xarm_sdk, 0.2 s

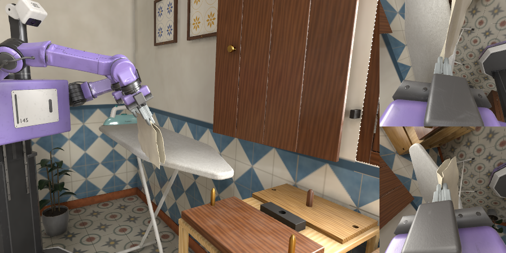R 643 82 306, 30 37 -88, -56 -68 -47, 2. L 484 208 305, 29 37 -89, -56 -69 -47, 3. Base. Camera 1221 -735 476, -45 88 -19, 89 46 2
right.set_servo_cartesian([643.4, 81.6, 305.9, -151.7, 0.2, -39.2])
right.set_gripper_position(21)
left.set_servo_cartesian([483.9, 207.9, 305.2, -152.3, 0.4, -38.8])
left.set_gripper_position(23)
base.move(0.0, 0.0, 0.0)

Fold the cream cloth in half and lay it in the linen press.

right.set_servo_cartesian([642.7, 80.6, 306.8, -151.6, 0.1, -39.3])
right.set_gripper_position(0)
left.set_servo_cartesian([482.9, 207.9, 305.6, -152.2, 0.4, -38.9])
left.set_gripper_position(0)
base.move(1.3, -0.1, -7.2)
